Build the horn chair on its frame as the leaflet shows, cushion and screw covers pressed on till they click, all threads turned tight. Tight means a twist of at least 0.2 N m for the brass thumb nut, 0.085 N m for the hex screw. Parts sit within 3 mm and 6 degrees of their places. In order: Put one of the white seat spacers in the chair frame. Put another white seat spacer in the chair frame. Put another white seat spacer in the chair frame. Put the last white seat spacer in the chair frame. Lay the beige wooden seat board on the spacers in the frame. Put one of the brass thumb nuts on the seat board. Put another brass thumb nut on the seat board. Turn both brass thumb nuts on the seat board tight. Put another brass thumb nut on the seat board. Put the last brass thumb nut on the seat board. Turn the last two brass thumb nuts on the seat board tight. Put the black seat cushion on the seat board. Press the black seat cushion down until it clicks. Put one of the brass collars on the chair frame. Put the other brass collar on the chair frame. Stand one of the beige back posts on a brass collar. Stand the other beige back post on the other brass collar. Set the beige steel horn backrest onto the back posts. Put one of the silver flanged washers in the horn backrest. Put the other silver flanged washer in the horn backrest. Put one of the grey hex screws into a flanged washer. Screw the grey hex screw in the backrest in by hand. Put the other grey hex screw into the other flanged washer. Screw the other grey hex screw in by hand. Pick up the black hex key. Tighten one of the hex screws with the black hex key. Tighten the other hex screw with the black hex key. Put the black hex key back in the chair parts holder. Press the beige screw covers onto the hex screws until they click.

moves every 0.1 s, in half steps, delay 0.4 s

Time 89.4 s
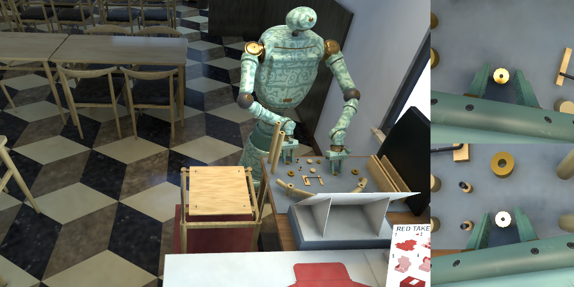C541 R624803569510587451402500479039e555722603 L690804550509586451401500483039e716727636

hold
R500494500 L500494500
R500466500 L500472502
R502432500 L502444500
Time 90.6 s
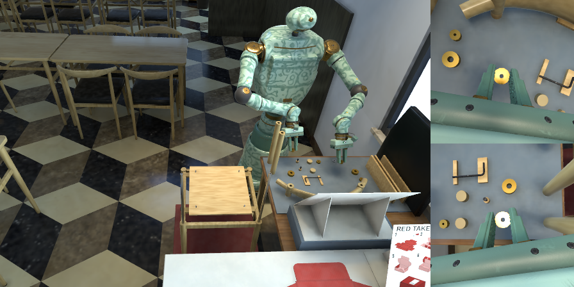C541 R627771567512586451403500477023e550706596 L692777551515586452404500471023e726717636

R565408447500498500500 L562410521502454500500
R569424444500498500500 L563418522500460498500
R562444449 L556436520500470498500
R548464461 L544456517502482500500
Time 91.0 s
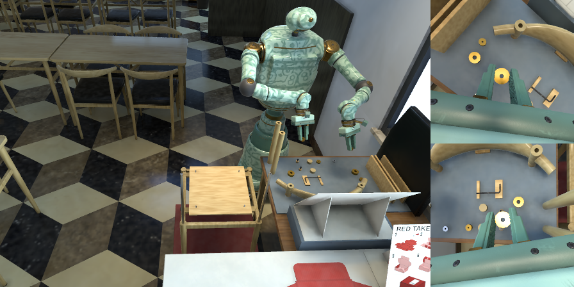C541 R636747559513587452403500475023e558691592 L701755554529587459419500442023e730709634

R526482478 L525478508502492500500
L508492503
hold
R498500502
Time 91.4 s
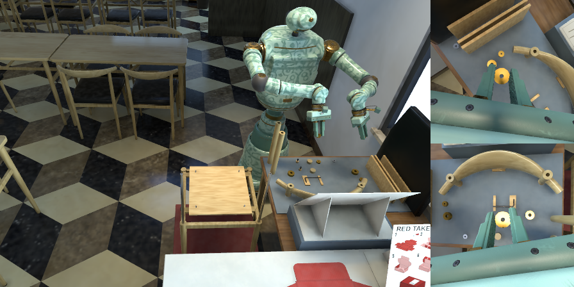C541 R649735548513587452403500474023e572685591 L713741558537587467433500425023e734702634

hold
hold
hold
R500500502 L500498502
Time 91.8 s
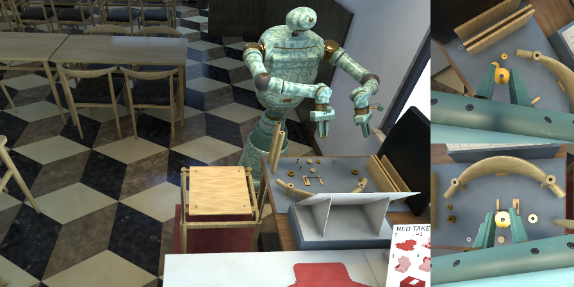C541 R650734547513587452403500474023e573685591 L714740558538587468434501425023e735702635

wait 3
B500499499
B502494497
B504486494
B506478490
